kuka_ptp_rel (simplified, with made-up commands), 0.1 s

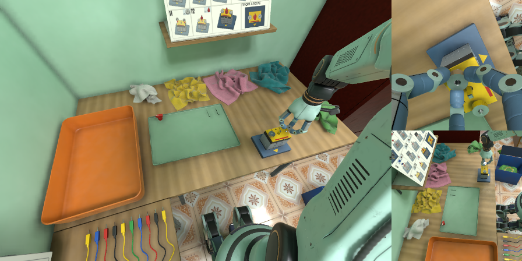R joints 34 11 112 6 48 -163, 337 -240 125, -1 -2 -100, -58 81 -1, 19, tips 0 -17 146, 16 9 146, -15 9 146. Torso joints 196. Base. Camera 47 197 633, 55 -10 -83, -18 -98 0

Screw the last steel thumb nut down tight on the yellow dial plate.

PTP_REL {A1 -0.04, A2 0.28, A3 0.17, A4 0.03, A5 -0.45, A6 -0.02}
GRIP(5.1)
